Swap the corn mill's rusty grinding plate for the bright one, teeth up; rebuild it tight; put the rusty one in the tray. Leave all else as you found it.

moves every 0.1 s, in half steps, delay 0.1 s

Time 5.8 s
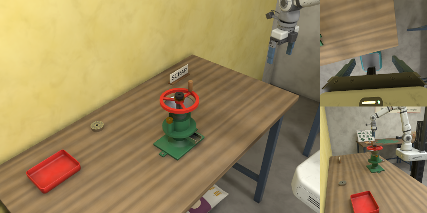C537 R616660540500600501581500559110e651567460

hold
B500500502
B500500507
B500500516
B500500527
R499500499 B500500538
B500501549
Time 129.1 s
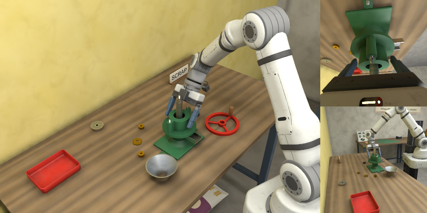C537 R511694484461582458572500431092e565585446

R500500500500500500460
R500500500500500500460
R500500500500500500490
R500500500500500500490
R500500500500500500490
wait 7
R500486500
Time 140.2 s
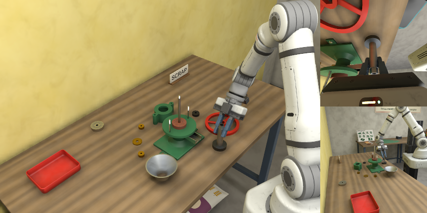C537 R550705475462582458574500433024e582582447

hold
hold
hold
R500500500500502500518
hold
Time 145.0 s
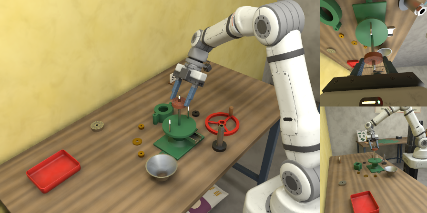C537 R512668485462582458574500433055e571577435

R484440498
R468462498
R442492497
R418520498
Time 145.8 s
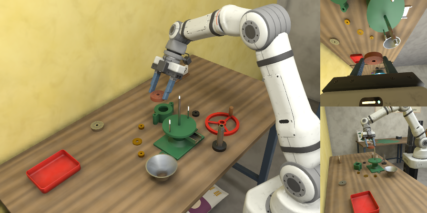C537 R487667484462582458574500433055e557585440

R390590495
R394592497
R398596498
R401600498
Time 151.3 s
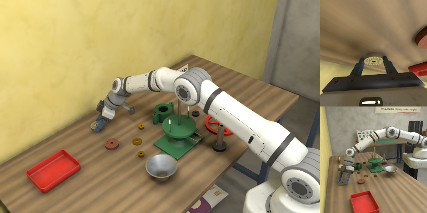C537 R425720511443582498505500400056e521635455

R500500500500500500490
R500500500500500500490
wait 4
R500482500
R503462500
R516434496500498500500
R537414489500494500500
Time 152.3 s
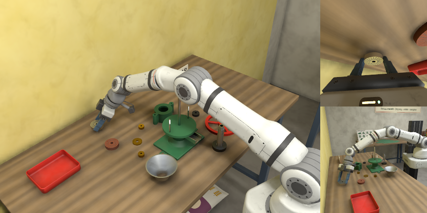C537 R425715511443582497505500400055e523631454

R563402481499488501500
R585400473499480501500
R601406469500472500500
R608410465500466500500
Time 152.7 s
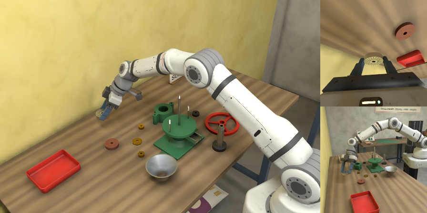C537 R439697507443582492515500401055e534610451

R612416464499462499500
R615420464499460499500
R617422465500460500500
R618424464499460501500
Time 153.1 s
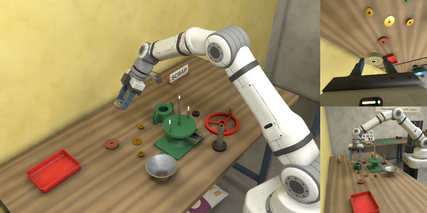C537 R461680500448582478540500408055e548594446

R621428464497460500500
R622432463499460499500
R624434464500464500500
R624438464500468500500
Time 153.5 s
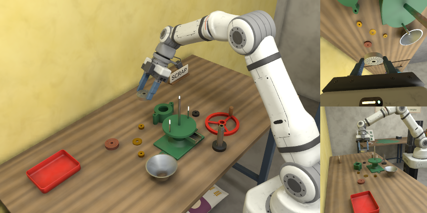C537 R485666493455582465563500422055e561583440

R614452468499476499500
R598466472499484499500
R573488480
R551506487500496500500
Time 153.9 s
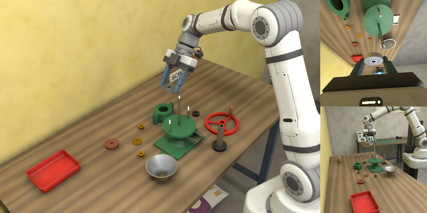C537 R507657486461582459573500432055e571576433

R527518493
R510518499
R500512500
hold
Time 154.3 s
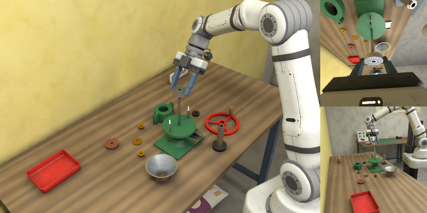C537 R512661485461582458574500433055e572576433

hold
hold
R501500501
R501504501
R501512501
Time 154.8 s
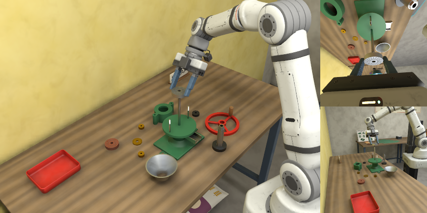C537 R512661485462582458574500433055e572576434

R500518500
R501520499
R501520499
R500512500
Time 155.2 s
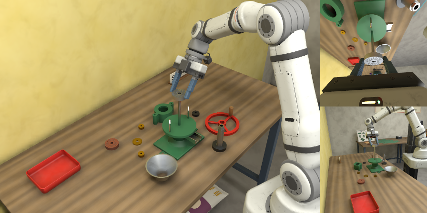C537 R512665485462582458574500433055e571577435

hold
R500502500499500499500
hold
hold
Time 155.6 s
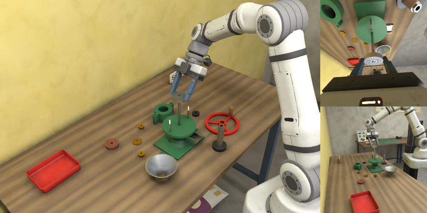C537 R512666485462582458574500433055e571577435

R500514500
R500532500
R500552500
R501562501
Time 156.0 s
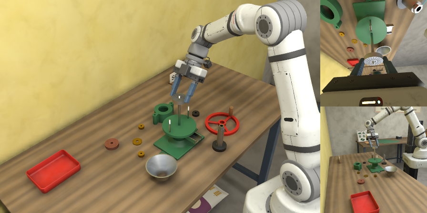C537 R512671485462582458574500433055e570579438

R500570500
R500570500
R500570500
R501568501
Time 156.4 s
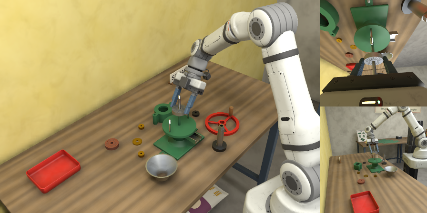C537 R512685485462582457574499433055e567583444

R501558501
R500544500
R500528500
R500518500
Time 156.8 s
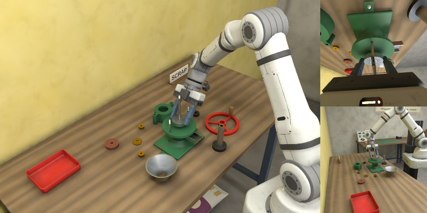C537 R512696486462582457574499433055e565587448

hold
hold
hold
R500500500500500500513
hold
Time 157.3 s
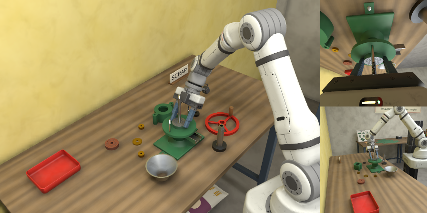C537 R512698486462582458574500433055e564588449

hold
hold
hold
hold
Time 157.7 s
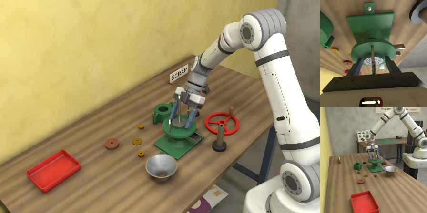C537 R512698486462582458574500433068e564588449

R501496501
R507486507
R514470514
R526448525
R540430530
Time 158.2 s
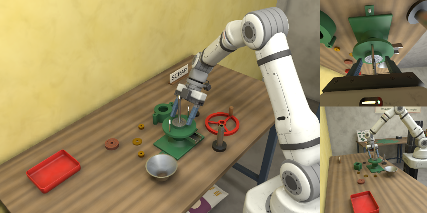C537 R515692488462582458574500433068e567586447

R557426528
R569432514500500500493
R578452494
R583476473500500500486
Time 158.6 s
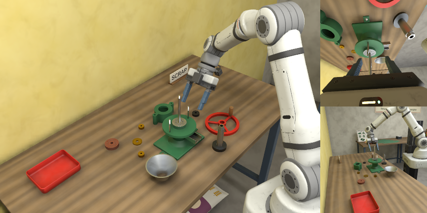C537 R528679492461582458574500433062e575580442

R589506451
R587528438499500499494
R573542438
R555546447
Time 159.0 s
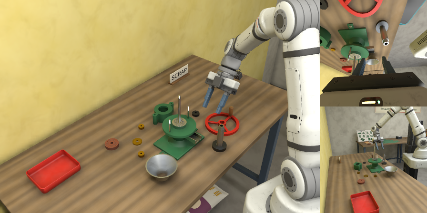C537 R545683481461582458574500432048e583576436

R532542464
R517532478
R506518492
hold
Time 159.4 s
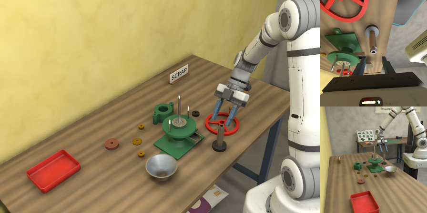C537 R550690475462582458574500432048e584576436

hold
R500500500
R500502500
R500518500
R500536500
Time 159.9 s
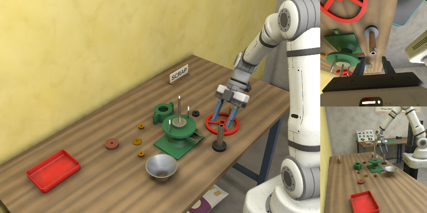C537 R550691475462582458574500433048e584576437

R500554500
R500560500
R500554500
R500540500
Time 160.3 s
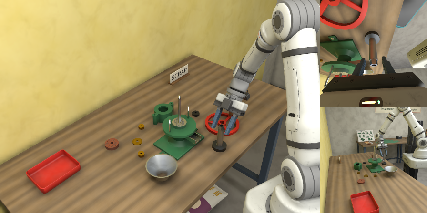C537 R550702475462582457574499433048e582581445

R500522500501500501500
hold
hold
R500498500500500500460
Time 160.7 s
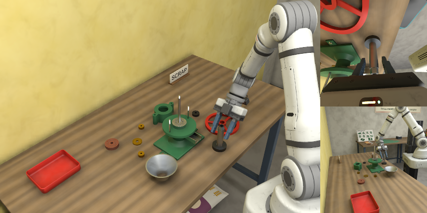C537 R550705476461582458574500433048e582582447

R500498500500500500460
R500500500500500500460
R501500499500500500464
hold
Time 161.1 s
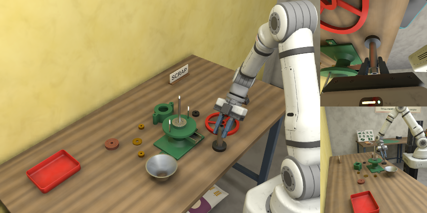C537 R550705475461582458574500433024e582582447

hold
hold
hold
R500482500
R500460500
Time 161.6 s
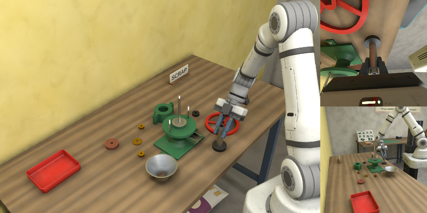C537 R550704475461582458574500433024e583582446

R496428501
R493400501
R484378507
R474366508
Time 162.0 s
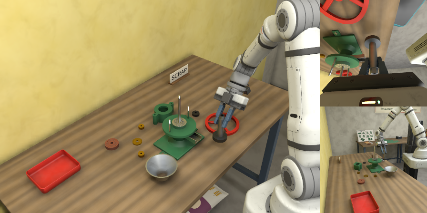C537 R548686476461582458574500433024e584575434

R459366509
R447370512
R433378514
R422386517
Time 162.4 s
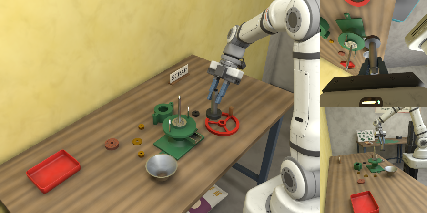C537 R538660478462582458574500433024e583570423

R411398520
R405414522
R408440522
R418466518
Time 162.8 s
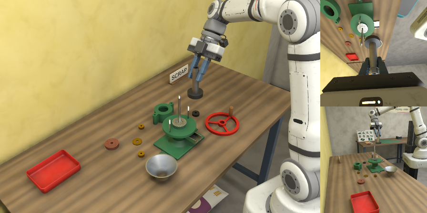C537 R520642482462582458574500433024e578571424

R442498512
R463518508500500500500
R484526504
R496520501
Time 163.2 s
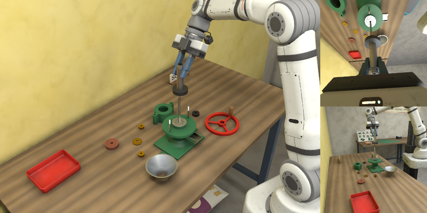C537 R511644484462582458574500433024e574574428

R501512501
hold
hold
hold
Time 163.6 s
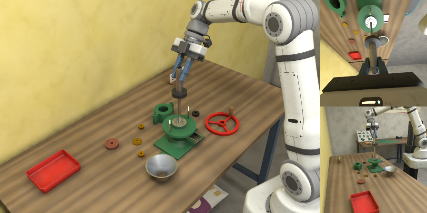C537 R511646484462582458574500433024e573574429

R503498500
R503502500
R503510500
R503518500
R501522501
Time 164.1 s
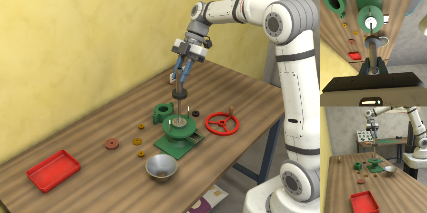C537 R511648484462582458574500433024e573574429

R501518501
R500510500
hold
hold
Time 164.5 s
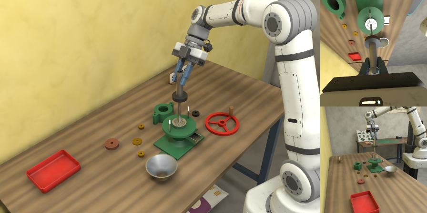C537 R511650484461582458574500433024e573574430

R499502499
R499500499
hold
R500500497
R501500499
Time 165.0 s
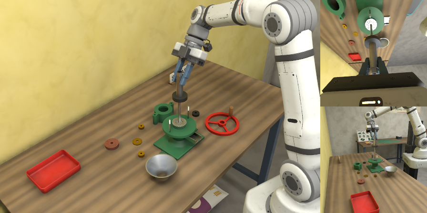C537 R511650484462582458574500433024e573574430

R503500500
hold
R501500504
R500500503
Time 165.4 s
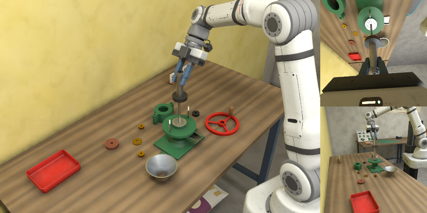C537 R511650484461582458574500433024e573574430

R497500503
R497500500
R497500497
R499500496
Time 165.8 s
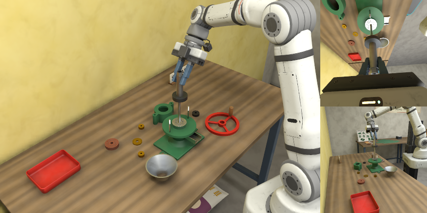C537 R511650484462582458574500433024e573574430

R500500494
R503500497
R504500501
R504500504
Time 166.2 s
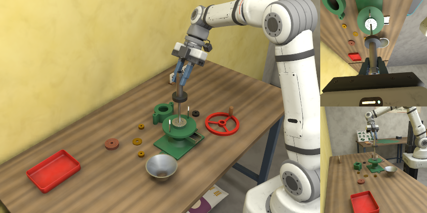C537 R511650484461582458574501433024e573574430

R503500506
R499500504
R497500503
R494500500
